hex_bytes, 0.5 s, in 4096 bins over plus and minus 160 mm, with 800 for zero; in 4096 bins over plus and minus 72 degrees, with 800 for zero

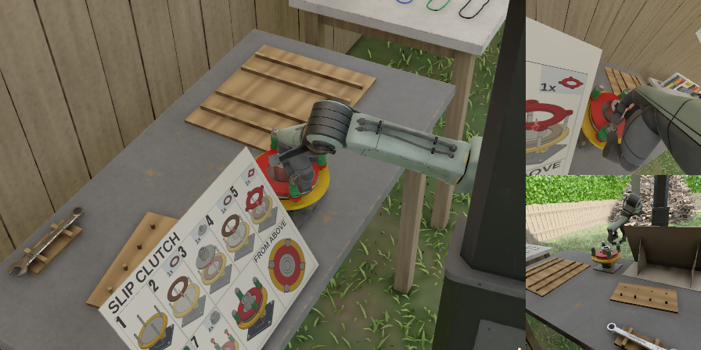R 4 1008 1039, -1 100 -1, -31 0 95, 7, tips 22 37 129, 27 71 131, 8 54 76, -13 52 67. Base. Camera 1149, -4 69 72, 100 6 0

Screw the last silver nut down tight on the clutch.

7F87E77F77F97F9A93ED87C97288657F18D3875800800800800800800800800800
